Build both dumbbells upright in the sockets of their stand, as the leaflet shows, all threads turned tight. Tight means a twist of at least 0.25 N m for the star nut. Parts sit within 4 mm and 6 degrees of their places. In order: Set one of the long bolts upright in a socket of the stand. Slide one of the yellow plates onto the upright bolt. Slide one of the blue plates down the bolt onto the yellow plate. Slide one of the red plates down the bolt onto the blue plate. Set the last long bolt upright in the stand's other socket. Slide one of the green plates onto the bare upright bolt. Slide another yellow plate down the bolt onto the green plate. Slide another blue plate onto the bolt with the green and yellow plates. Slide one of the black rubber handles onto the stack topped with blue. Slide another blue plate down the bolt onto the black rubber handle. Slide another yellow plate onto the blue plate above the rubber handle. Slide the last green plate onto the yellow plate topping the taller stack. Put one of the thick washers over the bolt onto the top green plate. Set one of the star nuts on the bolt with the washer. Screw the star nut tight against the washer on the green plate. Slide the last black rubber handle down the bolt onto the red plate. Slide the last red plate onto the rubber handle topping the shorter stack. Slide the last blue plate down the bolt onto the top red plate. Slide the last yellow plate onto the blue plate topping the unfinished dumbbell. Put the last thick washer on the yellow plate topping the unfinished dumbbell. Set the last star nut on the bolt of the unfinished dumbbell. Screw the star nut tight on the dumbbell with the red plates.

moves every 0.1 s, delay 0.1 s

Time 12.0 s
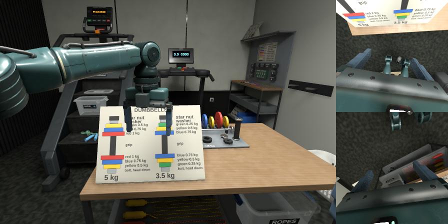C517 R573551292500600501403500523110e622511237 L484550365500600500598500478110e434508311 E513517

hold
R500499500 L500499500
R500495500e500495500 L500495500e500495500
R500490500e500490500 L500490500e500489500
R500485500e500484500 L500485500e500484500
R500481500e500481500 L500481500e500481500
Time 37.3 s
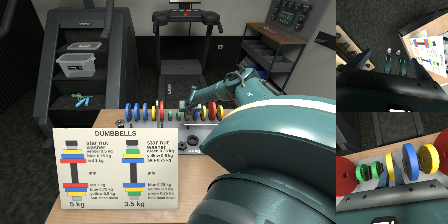C538 R525648436498581559600502500014e552558350 L372542281500600501565500576110e396500210 E451539

R498472500501497500500
R493459499503490500500e524476497
R487448498505482501500e532472492
R481445497507475501500
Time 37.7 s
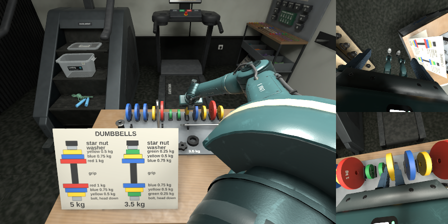C538 R524636436493580560600502510014e558552349 L372542280500600500565500576110e396500210 E451539

R476445496510470500500
R472446497513469498500
R471448497515470497500
R471451496517471496500
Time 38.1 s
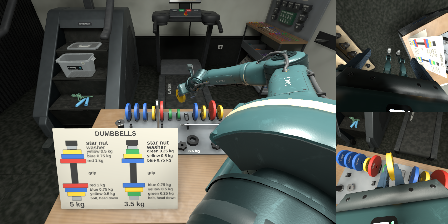C538 R514614434469571563587495549014e571544344 L372542281500600500565500576110e395500210 E451539

R472456494519472496500
R472459493521474496500
R473464492522476495500
R474469490524477494500
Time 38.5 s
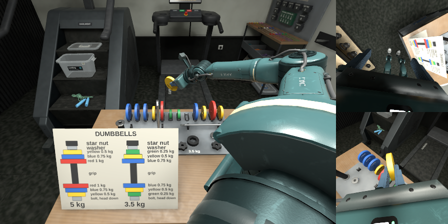C538 R503596432448556564562472574014e576543341 L372542281500600500565500576110e395500210 E451539

R476474487525478495500
R479478484526480495500
R483483483524483496500
R488489484520487497500
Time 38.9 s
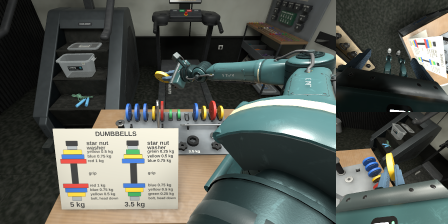C538 R493586426433538564536441573014e579542339 L372542281500600500565500576110e396500210 E451539

R492494485517489497500
R492494485516489498500
R492495479520487497500
R493497472525485497500
